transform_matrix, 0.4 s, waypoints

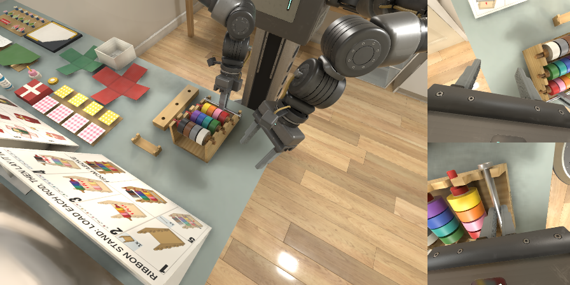R 448 46 860, 33 9 -94, -94 -6 -34, 11. L 623 244 982, 40 -23 -89, -50 -87 0, 66. Camera 903 304 1437, -45 -29 -84, -58 81 3
right matrix: 0.083 -0.939 0.335 0.448 -0.995 -0.058 0.085 0.046 -0.060 -0.340 -0.938 0.860; gripper: 0.011
left matrix: 0.772 -0.498 0.396 0.623 -0.444 -0.867 -0.226 0.244 0.456 -0.001 -0.890 0.982; gripper: 0.066

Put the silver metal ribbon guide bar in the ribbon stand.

right matrix: 0.085 -0.938 0.335 0.449 -0.995 -0.059 0.087 0.046 -0.061 -0.341 -0.938 0.855; gripper: 0.000
left matrix: 0.770 -0.505 0.390 0.624 -0.454 -0.863 -0.223 0.244 0.449 -0.006 -0.893 0.982
